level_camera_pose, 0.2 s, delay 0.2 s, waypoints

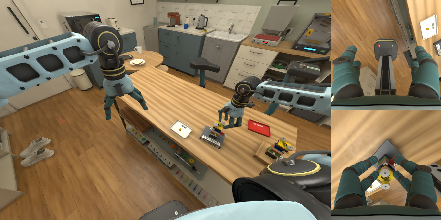R 315 465 364, 1 100 0, 19 0 -98, 32, tips 19 -24 131, 19 24 131, -19 23 131, -19 -23 131. L -143 294 297, 0 100 0, 94 0 35, 112, tips 19 66 131, 19 -66 131, -19 -66 131, -19 66 131. Base. Camera 606, 0 71 70, 100 0 0
R579616341501600500519500402032t500500500i500500500m500500500r500500500 L464574324500600500594500535112t500500500i500500500m500500500r500500500 B500500500

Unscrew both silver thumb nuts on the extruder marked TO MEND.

R575616340500600500519500402028t500503500i500497500m500498500r500502500 L464573324500600500594500535112
